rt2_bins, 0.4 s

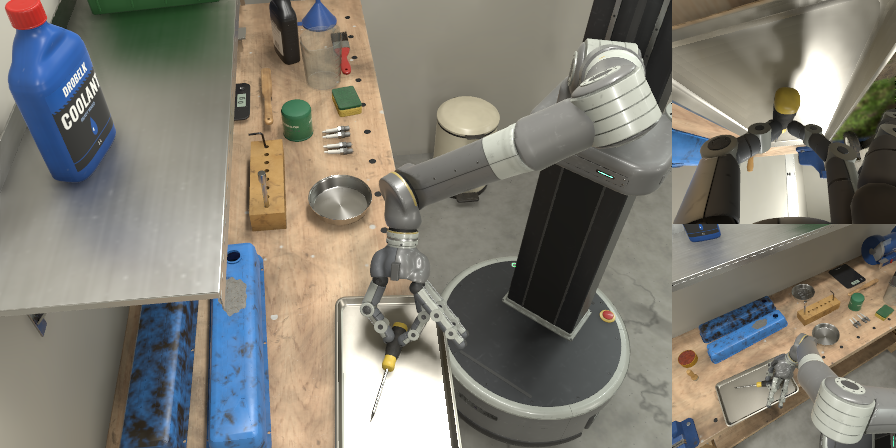R 648 -63 47, 52 34 -78, -46 89 8, 6, tips 0 -14 171, 30 124 158, 0 15 176, -30 124 158. Camera 1221 330 1107, -50 -46 -73, -65 76 -4

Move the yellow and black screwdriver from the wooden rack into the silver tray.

0 128 127 139 128 128 128 218 128 116 130 128 127 128 128 142 130 128 127 128
